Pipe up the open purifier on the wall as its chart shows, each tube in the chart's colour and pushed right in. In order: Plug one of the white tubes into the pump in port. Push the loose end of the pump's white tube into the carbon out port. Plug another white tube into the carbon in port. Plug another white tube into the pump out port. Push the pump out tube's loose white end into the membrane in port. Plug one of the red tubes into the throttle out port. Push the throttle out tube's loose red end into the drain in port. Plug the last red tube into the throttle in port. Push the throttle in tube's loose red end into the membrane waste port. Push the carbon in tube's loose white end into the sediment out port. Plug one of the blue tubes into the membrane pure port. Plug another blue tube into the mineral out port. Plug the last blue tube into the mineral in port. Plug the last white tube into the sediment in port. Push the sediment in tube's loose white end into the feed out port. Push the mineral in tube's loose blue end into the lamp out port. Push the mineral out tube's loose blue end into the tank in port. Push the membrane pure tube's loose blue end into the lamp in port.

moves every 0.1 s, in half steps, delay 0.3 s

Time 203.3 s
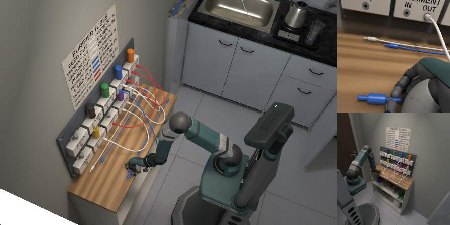C553 R473927459465586462426500567000t518537606i519557608m506544574e532797459

Rt499504500i500499500
Rt500505497i501495497m500500499
R500504500t500510494i501490494m500500497
Rt501513492i503486491
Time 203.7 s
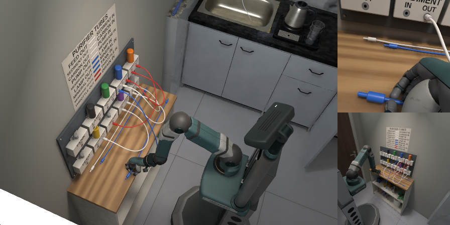C553 R473927459465586462426500567000t518537607i519554609m506544574e532797459

R500500500m500500497
R502486499m500500497
R500468497m500500497
R500458497t500509495i502491495m500500497
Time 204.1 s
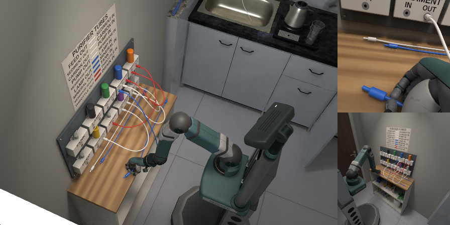C553 R472927459465586462426500567000t519538606i519553608m506544572e532797459

R498458497t500506497i501494497m500500497
R499474498m500500497
Rm500500497
R500500500m500500497
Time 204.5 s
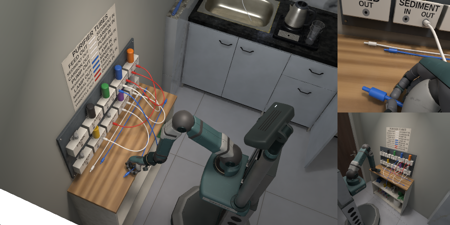C553 R473921459465586462426500567000t519538606i519553608m506544568e536793459

hold
Rm500501498
R499494498t500507496i502493496
R491454479501496504500t500508495i502492495
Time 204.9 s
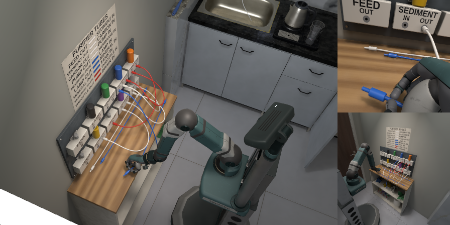C553 R472918459465586462426500567000t518538607i519553608m506544565e538790458

R482408458499492508500
R479384448499490511500
R478380446499490511500
R477382445496490511500i499492495
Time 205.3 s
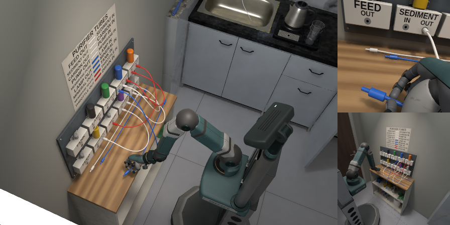C553 R471914457465585461425499566000t519538607i520553608m506545563e541788457

R477380445496492511500t499509495i499491495
R478380443496490511500t500511494i501489494
R478382443496490511500t501513492i503488492
R476382443496490511500t501513493
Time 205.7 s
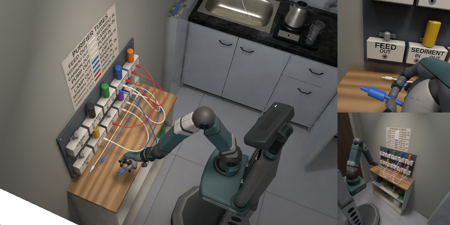C553 R467889446461582458421494561000t519538607i520553608m506545563e558775451

R477382445496490511500t501513492
R477382445496492511500t501515491i503486491
R478380446494492512500t501516490i503485490
R483378452493494511500t502518489i504484489
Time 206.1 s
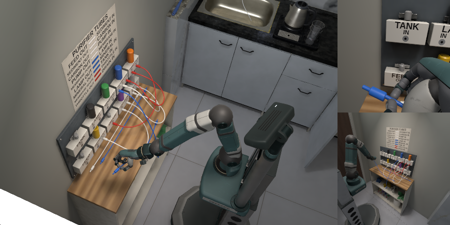C553 R462863434458577453418489556000t519538607i519553608m506545563e573768448

R486374460492496509500
R495372474491500507500
R502370486488502504500i504484489
R512372509486508501500
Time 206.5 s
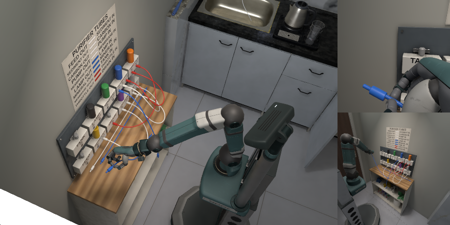C553 R457837423454572447416484552000t519538606i519553608m506545563e584765448

R522376528484512500500
R534384550483518495500t501517490i503485490
R541396565481522492500t501513493i503488493m500500499
R545410574481524489500t500509495i502491495
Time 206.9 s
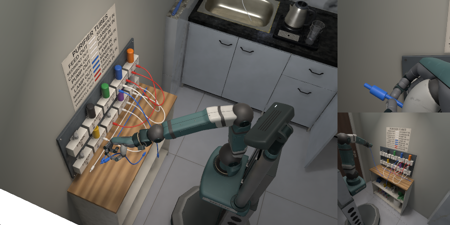C553 R457809420451566443418486555000t518538606i519553608m506545563e594764449

R547422575482526486500t500511493i502489493
R544444569482526481500t501513492i503488492
R541466562483524475500t501515491i503486491
R535484554485522474500t501517489i503485489
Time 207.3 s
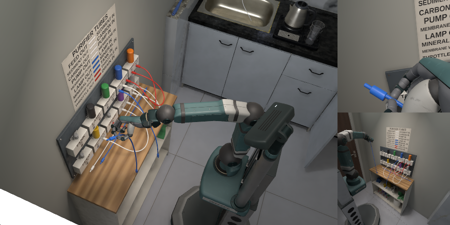C553 R465786433445561442427499568000t518538607i519553608m506545562e605764450

R533496548483522472500t502518488i504483488m500500501
R533508542485522471500
R531514539487520470500
R530520538487520470500
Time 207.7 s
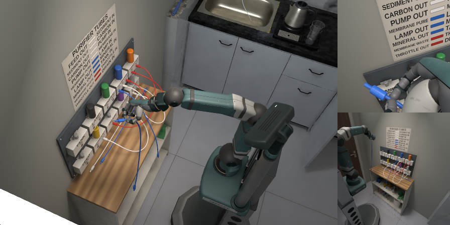C553 R474777446445562444442519579000t518538607i519553608m506545562e608764449

R530524538487522470500
R534532540488522471500
R535542544487524474500
R535556551487526474500
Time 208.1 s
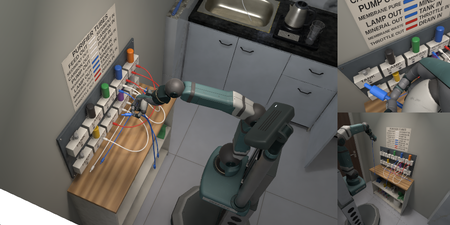C553 R481780454450567446461538584000t518538607i519552608m506545563e606764449

R539570559490528477500
R539588566492528483500
R540600570494528489500
R538608572496526495500
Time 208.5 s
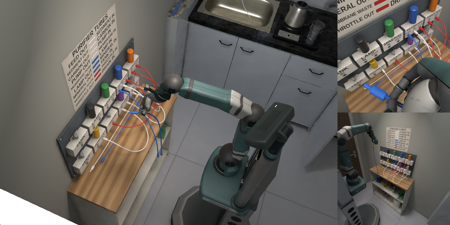C553 R489789463454572448485552584000t518538607i519552608m506545563e604764449

R536612571499524498500
R528612575500522500500
R516608579500522503500
R499600582500522503500
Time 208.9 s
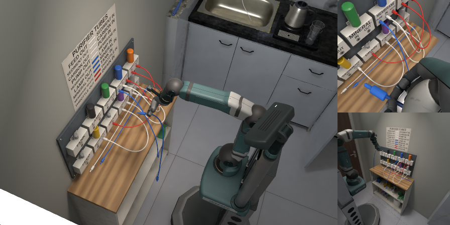C553 R496810476450573454507557582000t518538607i519552608m506545563e608764447

R481592583500518500500
R463578582500512500500
R446564580501510502500
R432548576
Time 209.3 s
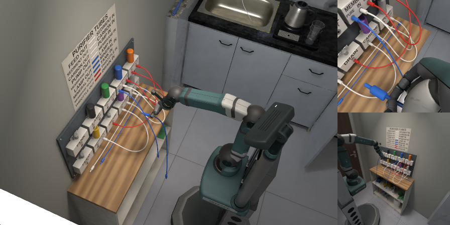C553 R499833491442572462519558579000t518538607i519552608m506545563e604764447

R422538572500504500500
R415534570
R415532567501502502500
R424524555
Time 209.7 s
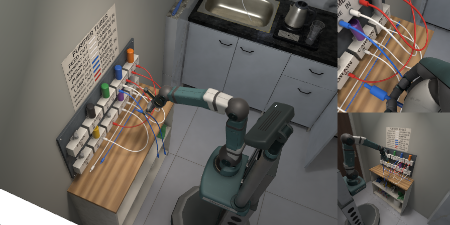C553 R488848507439572466525558578000t518538607i519552608m506545563e587765457

R434514542
R441506531501498502500
R447504524
R467502513
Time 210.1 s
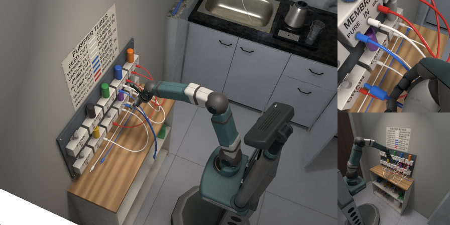C553 R471855520439572467527558577000t518538607i519552608m506545563e568772469

hold
hold
hold
hold
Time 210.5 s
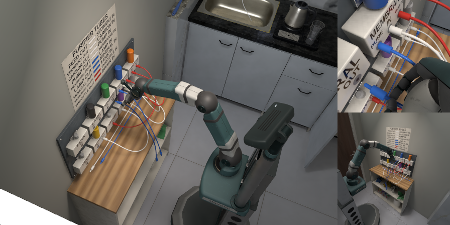C553 R460856525439572467526558578000t518538607i519552608m506545563e560778474

hold
hold
hold
R498498501
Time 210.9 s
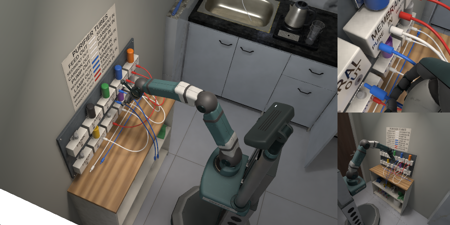C553 R460856525439572467526558578000t518538607i519552608m506545563e560778474

R497494502
R494492505
R494492505
R494496505
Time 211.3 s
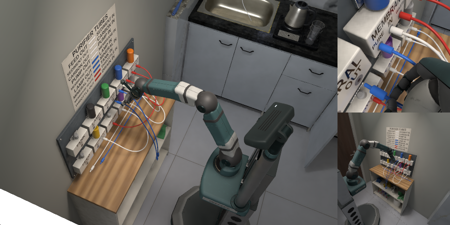C553 R460856525439572467526558578000t518538607i519552608m506545563e560778474

R491498505
R489500506t501516490i503485490m500500499
R492504506t501512493i503489493m500501498
R497506505t500509495i501492495
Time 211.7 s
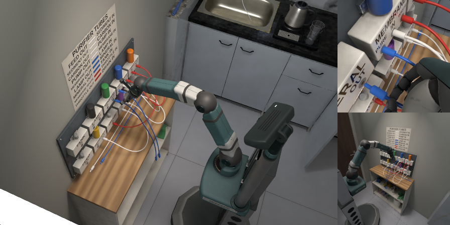C553 R459854526439572467526557578000t518538607i519552608m506545563e559778475

R495504504m500501500
R491502505m500500501
Rt500511494i502490494
Rt501512493i503488493m500499501
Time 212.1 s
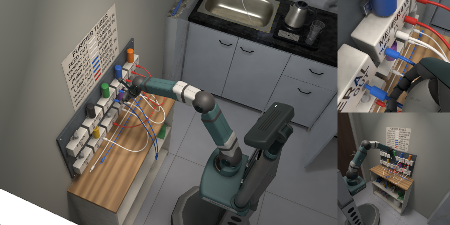C553 R457855527439572467526557578000t518538607i519553608m506546561e557780476

Rt501514491i503487491
Rt501516490i503485490
Rt502517489i504484489
Rt502518489i504483489
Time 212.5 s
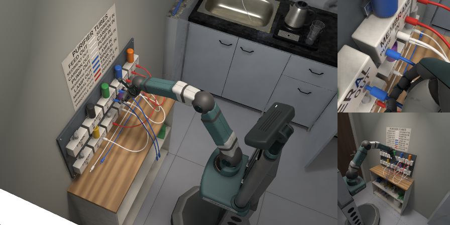C553 R456855528439572467526557578000t518538607i519553608m506546562e557780476

hold
R494502502t502517489i504484489
R492502503
R488502504
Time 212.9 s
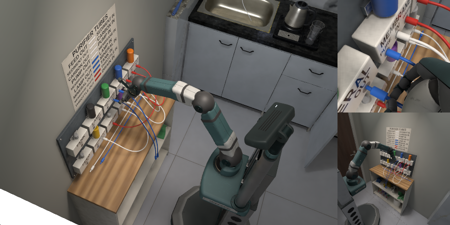C553 R456855528439572467526557578000t518538606i519553608m506545562e557780476

R485502504t502517490
R484502505i503485490
R484502505
R482502506
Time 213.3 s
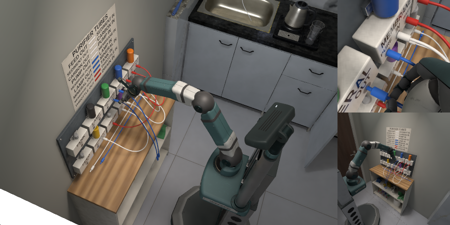C553 R456855528439572467526557578000t518538606i519553608m506545562e556780476

R478502507t501516490
R476502509
R473502508
R472504509
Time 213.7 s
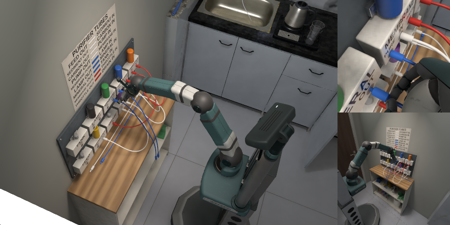C553 R455855529439572467526558578000t518538606i519553608m506545562e555782477

hold
hold
hold
hold
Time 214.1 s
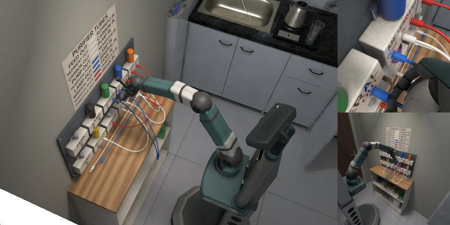C553 R453856529439572467526558577000t518538606i519553607m506545562e553783478

hold
hold
hold
hold
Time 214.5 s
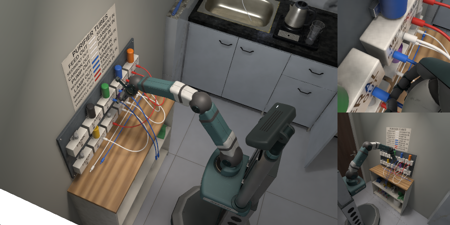C553 R453856529439572467526558577000t518538606i519553607m506545562e553783478

hold
hold
hold
hold
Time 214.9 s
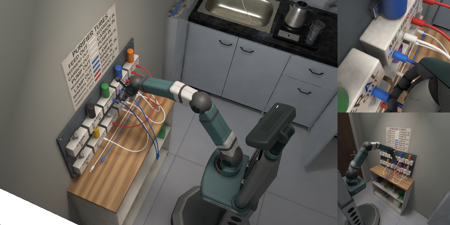C553 R453856529439572467526558577000t518538606i519553607m506545562e553783478

hold
hold
hold
hold
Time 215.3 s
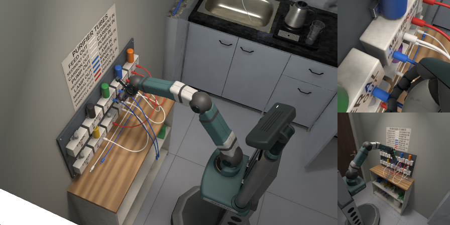C553 R453856529439572467526558577000t518538606i519553607m506545562e553783478

hold
hold
hold
hold
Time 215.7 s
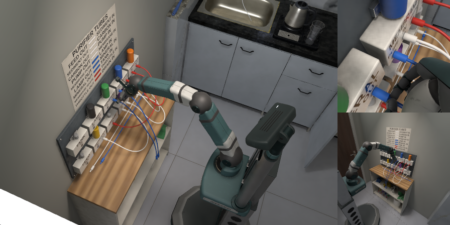C553 R453856529439572467526558577000t518538606i519553607m506545562e553783478

R487500506t501514492i502487492m500500501
R495498504t500506496i501496496m500499505
R502494503499500498500t499498499i499505499m500499506
R509486505499502498500t499495500i498508500m500498508
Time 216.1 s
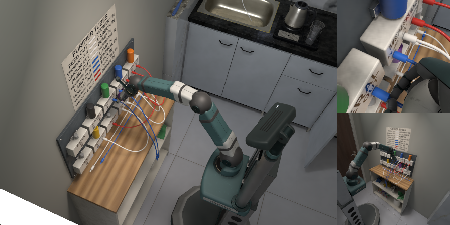C553 R453856529439572467526558577000t518538606i519553607m506545562e553783478

R519476505500500500500t499482500i497520500m500499507
R537472492503494500500t499482502i497519501m500500505
R553474451511478501500t499488501i498513500m500500502
R563486412518462501500t499495500m500501502
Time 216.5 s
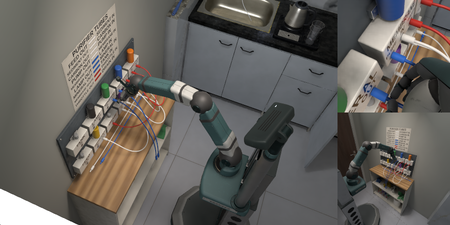C553 R454854529438572468526558577000t517537605i519557607m506544568e555781477

R555506396525450503500
R535524399529444505500
R509542411531444507500
R494554421532446505500
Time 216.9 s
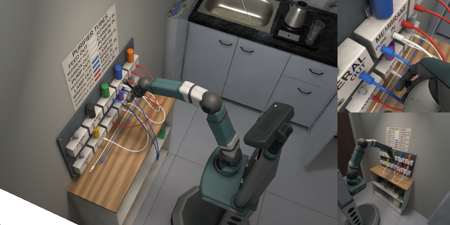C553 R465850520443574464514552585024t516520607i516575608m506543573e567773469

R485560426533446507500
R480562426536446510500
R479564428537448509500
R479564428537450509500
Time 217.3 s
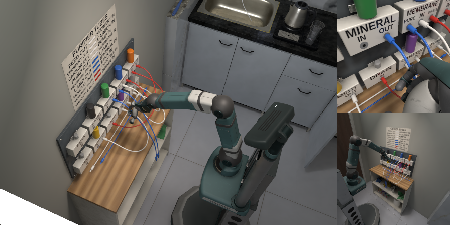C553 R469858501455580461475530592025t516520606i516575608m506544575e574768461

R479564428539450510500
R479564428541450513500
R479566428542452515500
R477574432542456515500
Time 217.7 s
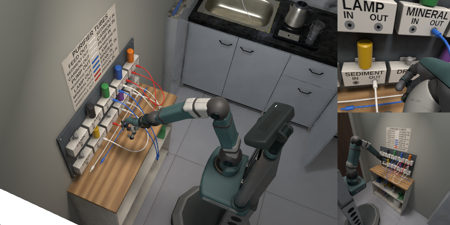C553 R466872486463588468439503579025t516519606i516575608m506544575e569770460

R476586443543460519500
R474596457543466522500
R473606478538476526500
R476602496530484525500
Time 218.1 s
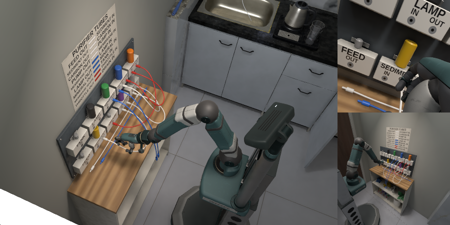C553 R462887472463592484417475550025t516519606i516575608m506544575e557776459

R487564503518492516500
R496522501
hold
hold
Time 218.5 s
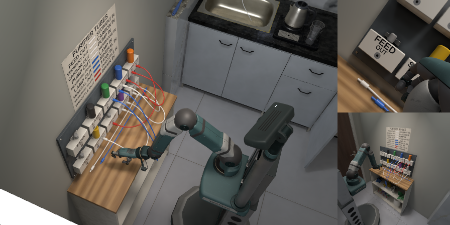C553 R456908468449586501416450522025t516519606i516575608m506544575e535794460

hold
Rt507506503i500506503m500499504
Rt532520503i500528508m498506526
Rt548541494i502553500m497546550
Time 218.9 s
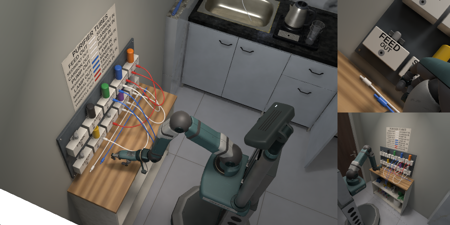C553 R455911468447585503417447520025t516519606i516575608m506544575e533797460

Rt545557478i506555490m494599531
Rt518563467i510541482m495597506
Rt495550469i509517489m504568478
Rt489528481i505506495
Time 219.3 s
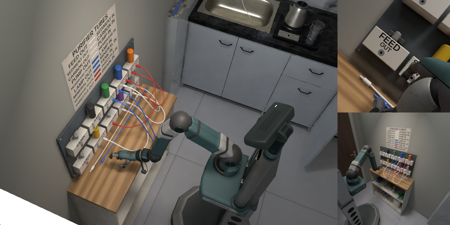C553 R455911468447585503417447520025t544536611i516601616m505550602e533797460

Rt490510495i501494505m504506495
Rt498500502i499474513m502484510
Rt501497504i498452510m501457515
Rt503496504i498449500m500444508
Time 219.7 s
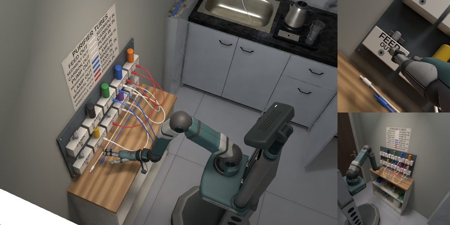C553 R455911468447585503417447520030t563600575i526640600m503649606e533797460

Rt501497503m500454498
Rm500476494
Rt501498501i500496497m500490495
Rt503498501m500495496
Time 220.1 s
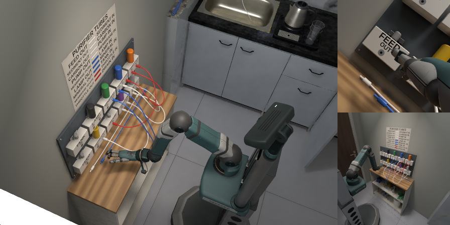C553 R455911468447585503417447520000t562599578i524595611m505611620e533797460

R500502503500500500500
R489524519500504500500
R476550534500506500500
R467560542500506500500t501499500
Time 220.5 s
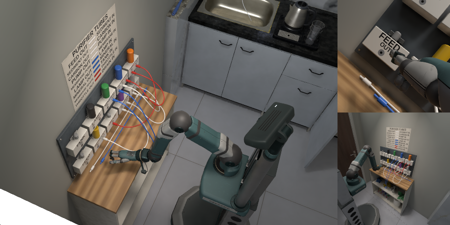C553 R455911468447585503417447520000t563597580i523581605m505585612e533797460

R464552538500506500500
R461536531t500499500
R457522526500502500500t499500500
R456514522500502500500
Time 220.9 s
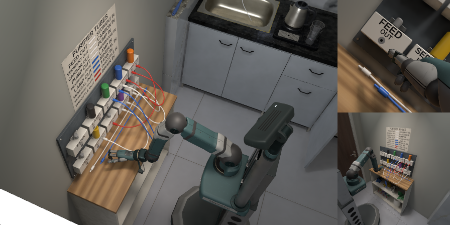C553 R450919474447585505418448523000t565596580i523581605m505584611e527805464

R458510521
R473512514
R489514506
R500516500
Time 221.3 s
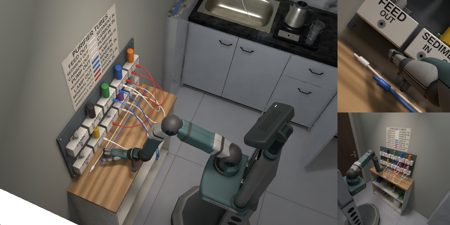C553 R441925479447585506418448525000t565595580i523581605m505584611e524813466

R502516499
R506510498
R512506496
R527502489i499499501
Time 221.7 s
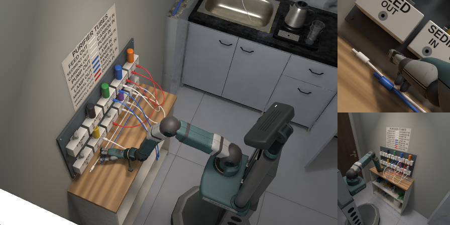C553 R438928481448585506419448525000t564595580i523581605m505584611e522817467

R545500483
R552500479500498500500i499498500
R550500479i500499500
R538500483500498500500
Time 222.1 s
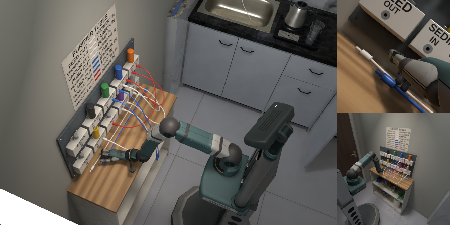C553 R441930480447585506419448525000t564595580i523581605m505584611e522817467

R524500489
R511486494
R503468498
R504458489500498500500
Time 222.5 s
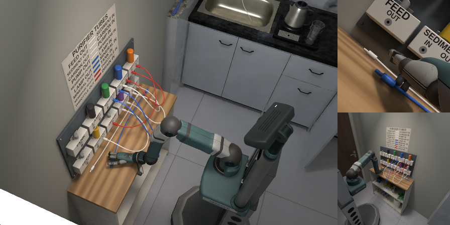C553 R451930476447585506419447524000t564595580i523580605m505584611e523815466

R507460477500496500500
R505474481
hold
hold
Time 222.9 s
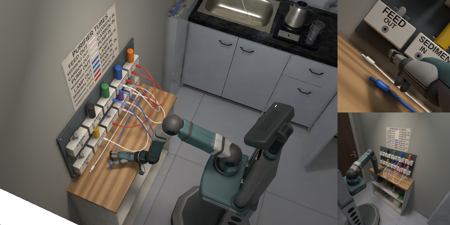C553 R452924474447585505418447523000t564595580i523580605m505584611e525809464

hold
R457508506
R417516514
R411518519
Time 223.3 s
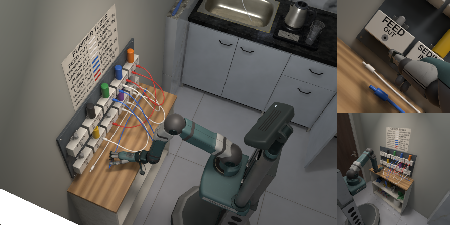C553 R453921472447585504418447522000t564595580i523580605m505584611e527806463

R428514521
R439512523
R446514522500502500500
R467516516
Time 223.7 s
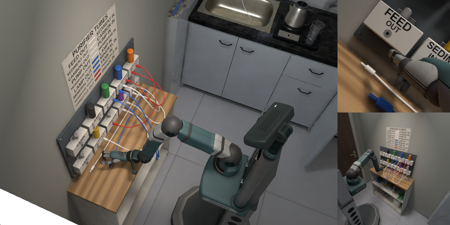C553 R440924474447585504418448522000t564595580i523580605m505584611e524812464

R491516507
R501516502
R501516502
R504510499
